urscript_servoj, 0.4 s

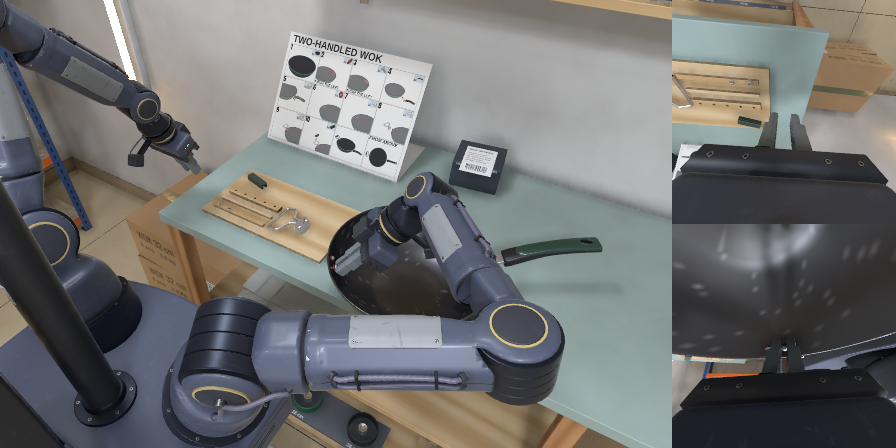R joints 63 63 78 104 -42 80 -86, 376 -186 86, -30 57 -77, -88 -48 -1, 8. L joints -7 17 -17 120 -28 20 12, 456 270 103, 39 -1 -92, 2 100 0, 18. Torso joints 530. Base. Camera -159 -480 746, 64 37 -67, 50 -86 0
servoj([1.0909, 1.0965, 1.3616, 1.8231, -0.7320, 1.3888, -1.5032]) # right
rq_move(236) # right
servoj([-0.1281, 0.2943, -0.3001, 2.0979, -0.4971, 0.3447, 0.2007]) # left
rq_move(214) # left
set_torso([0.530])
set_base([0.000, 0.000, 0.0000])

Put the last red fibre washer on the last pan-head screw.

servoj([1.0862, 1.0980, 1.3572, 1.8353, -0.7348, 1.3759, -1.4943]) # right
rq_move(241) # right
